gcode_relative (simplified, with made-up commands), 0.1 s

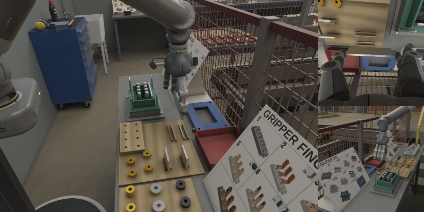R 651 -96 1023, 1 1 -100, 22 98 1, 141, tips 0 -83 178, 30 102 174, 0 81 180, -30 96 176. Base. Camera 340 -745 1427, 29 80 -53, 93 -36 -4

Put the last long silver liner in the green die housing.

G91 G1 X0.0 Y0.0 Z0.0 A0.0 B0.0 C0.0 S125.7
